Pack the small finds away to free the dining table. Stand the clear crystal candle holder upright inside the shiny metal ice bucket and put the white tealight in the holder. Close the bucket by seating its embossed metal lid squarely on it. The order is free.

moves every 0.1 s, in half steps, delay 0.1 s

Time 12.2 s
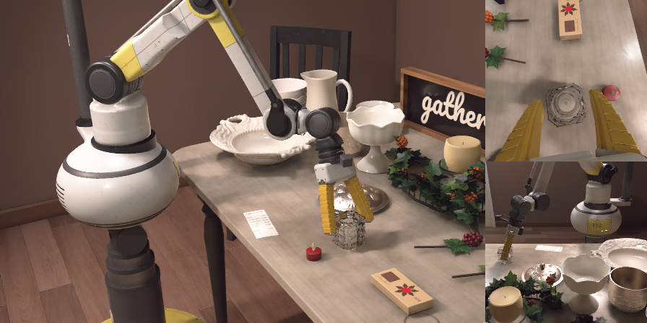C523 R552703627519593468414500449090e478568674

hold
hold
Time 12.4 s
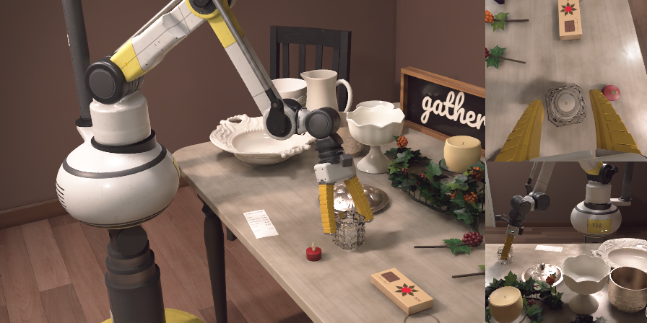C523 R552703627519593468414500449087e478568674

hold
hold
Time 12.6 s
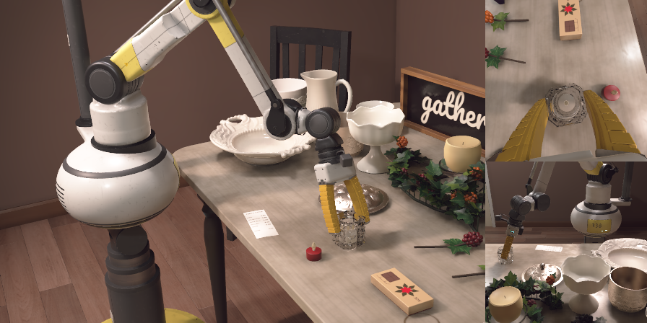C523 R552703627519593468414500449066e478568674

hold
hold
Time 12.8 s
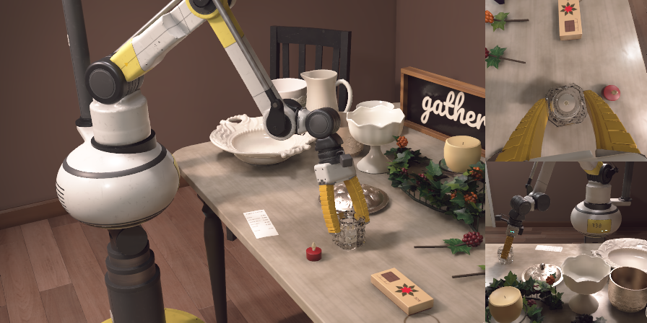C523 R552703627519593468414500449066e478568674

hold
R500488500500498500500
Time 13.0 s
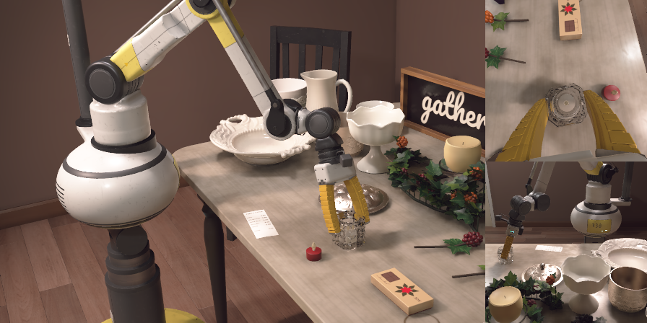C523 R552703627519593468414500449066e478568674

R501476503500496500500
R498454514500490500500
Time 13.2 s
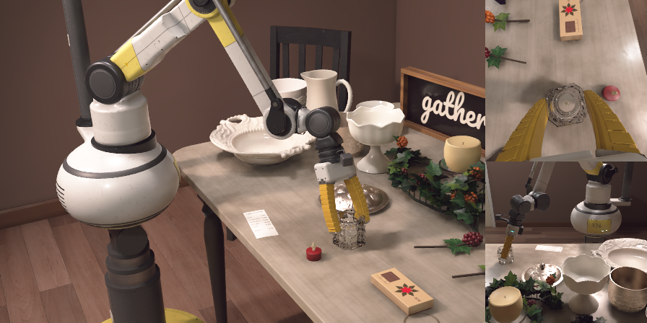C523 R552701627520593468415500448066e476566674

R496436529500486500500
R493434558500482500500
